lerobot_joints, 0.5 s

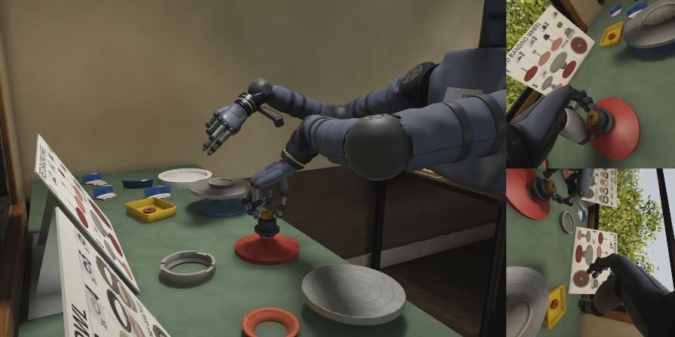R joints 41 61 -28 99 83 -54 -67, 620 -335 212, 66 -13 -74, 27 96 7, 53, tips 15 13 124, 24 81 125, 6 80 125, -10 40 66, -22 39 59. L joints 80 7 -95 98 43 -80 85, 500 -105 99, -1 -1 -100, -98 21 0, 36, tips 15 -21 125, 23 -72 125, 6 -72 125, -10 -40 66, -22 -39 59. Torso joints 676. Base. Camera 644 800 434, -12 -96 -24, -99 12 0
{"right_j1.pos": 41.4, "right_j2.pos": 60.9, "right_j3.pos": -27.8, "right_j4.pos": 99.1, "right_j5.pos": 82.6, "right_j6.pos": -54.1, "right_j7.pos": -66.5, "right_grip.pos": 55, "right_thumb_x.pos": 15.2, "right_thumb_y.pos": 12.9, "right_thumb_z.pos": 124.4, "right_index_x.pos": 24.1, "right_index_y.pos": 80.7, "right_index_z.pos": 125.3, "right_middle_x.pos": 5.9, "right_middle_y.pos": 80.4, "right_middle_z.pos": 125.3, "right_ring_x.pos": -9.6, "right_ring_y.pos": 39.9, "right_ring_z.pos": 65.9, "right_little_x.pos": -21.6, "right_little_y.pos": 38.7, "right_little_z.pos": 59.2, "left_j1.pos": 80.4, "left_j2.pos": 6.5, "left_j3.pos": -94.5, "left_j4.pos": 98.2, "left_j5.pos": 43.1, "left_j6.pos": -80.4, "left_j7.pos": 85.0, "left_grip.pos": 37, "left_thumb_x.pos": 14.7, "left_thumb_y.pos": -21.2, "left_thumb_z.pos": 124.7, "left_index_x.pos": 23.4, "left_index_y.pos": -72.2, "left_index_z.pos": 125.3, "left_middle_x.pos": 6.4, "left_middle_y.pos": -72.2, "left_middle_z.pos": 125.1, "left_ring_x.pos": -9.9, "left_ring_y.pos": -40.2, "left_ring_z.pos": 66.0, "left_little_x.pos": -21.7, "left_little_y.pos": -39.3, "left_little_z.pos": 59.1, "t1.pos": 676.2, "forward.pos": 0.0, "left.pos": 0.0, "turn_left.pos": 0.0}

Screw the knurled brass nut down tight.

{"right_j1.pos": 41.6, "right_j2.pos": 60.8, "right_j3.pos": -27.8, "right_j4.pos": 99.2, "right_j5.pos": 82.5, "right_j6.pos": -54.3, "right_j7.pos": -66.4, "right_grip.pos": 55, "right_thumb_x.pos": 15.3, "right_thumb_y.pos": 12.9, "right_thumb_z.pos": 124.4, "right_index_x.pos": 24.1, "right_index_y.pos": 80.9, "right_index_z.pos": 125.3, "right_middle_x.pos": 5.9, "right_middle_y.pos": 80.4, "right_middle_z.pos": 125.3, "right_ring_x.pos": -9.6, "right_ring_y.pos": 39.8, "right_ring_z.pos": 65.9, "right_little_x.pos": -21.3, "right_little_y.pos": 38.8, "right_little_z.pos": 58.9, "left_j1.pos": 77.8, "left_j2.pos": -4.7, "left_j3.pos": -91.9, "left_j4.pos": 87.1, "left_j5.pos": 43.8, "left_j6.pos": -103.8, "left_j7.pos": 111.3, "left_grip.pos": 38, "left_thumb_x.pos": 14.6, "left_thumb_y.pos": -21.3, "left_thumb_z.pos": 124.7, "left_index_x.pos": 23.4, "left_index_y.pos": -72.2, "left_index_z.pos": 125.3, "left_middle_x.pos": 6.4, "left_middle_y.pos": -72.2, "left_middle_z.pos": 125.0, "left_ring_x.pos": -9.9, "left_ring_y.pos": -40.2, "left_ring_z.pos": 65.8, "left_little_x.pos": -21.5, "left_little_y.pos": -39.3, "left_little_z.pos": 59.1, "t1.pos": 675.5, "forward.pos": 0.0, "left.pos": 0.0, "turn_left.pos": 0.0}
